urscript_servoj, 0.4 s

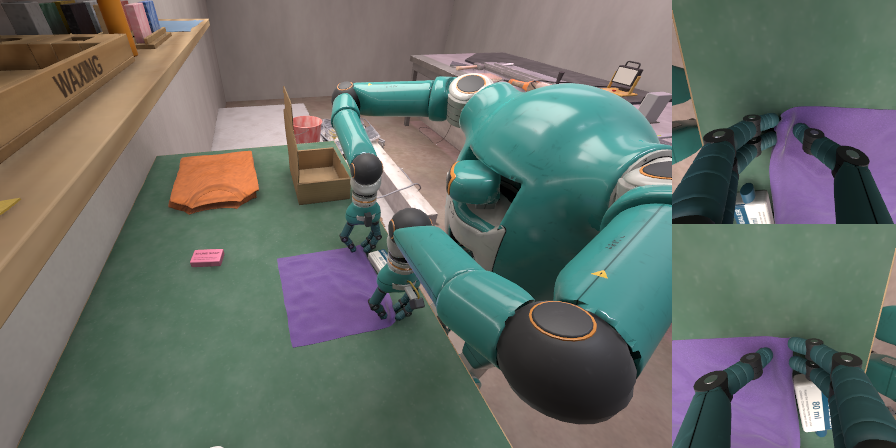R joints 82 57 -82 128 -105 78 89, 335 -133 17, 0 1 -100, -100 -1 0, 16, tips 0 -21 146, 12 12 147, -12 13 146. L joints 90 49 -89 125 -104 75 98, 332 88 17, 1 0 -100, 100 0 1, 15, tips 0 18 146, 12 -14 146, -12 -14 147. Torso joints 466. Base. Camera 555 461 585, -19 -76 -62, -97 23 1
servoj([1.4280, 0.9992, -1.4345, 2.2297, -1.8352, 1.3571, 1.5541]) # right
rq_move(222) # right
set_thumb([0.000, -0.021, 0.146]) # right
set_index([0.012, 0.012, 0.147]) # right
set_middle([-0.012, 0.013, 0.146]) # right
servoj([1.5764, 0.8515, -1.5612, 2.1862, -1.8188, 1.3044, 1.7041]) # left
rq_move(225) # left
set_thumb([0.000, 0.018, 0.146]) # left
set_index([0.012, -0.014, 0.146]) # left
set_middle([-0.012, -0.014, 0.147]) # left
set_torso([0.466])
set_base([0.000, 0.000, 0.0000])

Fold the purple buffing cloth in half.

servoj([1.4274, 0.9984, -1.4351, 2.2272, -1.8325, 1.3564, 1.5508]) # right
rq_move(239) # right
set_thumb([0.000, -0.019, 0.145]) # right
set_index([0.012, 0.006, 0.147]) # right
set_middle([-0.012, 0.005, 0.147]) # right
servoj([1.5732, 0.8498, -1.5634, 2.1841, -1.8142, 1.3019, 1.7002]) # left
rq_move(255) # left
set_thumb([0.000, 0.009, 0.145]) # left
set_index([0.012, -0.006, 0.146]) # left
set_middle([-0.012, -0.006, 0.147]) # left
